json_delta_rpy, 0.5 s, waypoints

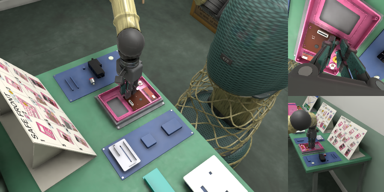R 633 -106 44, 0 0 -100, 17 -99 0, 16. Camera 1017 394 799, -43 -46 -78, -79 60 8

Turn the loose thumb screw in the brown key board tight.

{"arm": {"position": {"x": 7.7, "y": -8.5, "z": -0.8}, "rotation": {"roll": 0.0, "pitch": 0.0, "yaw": 59.8}}}
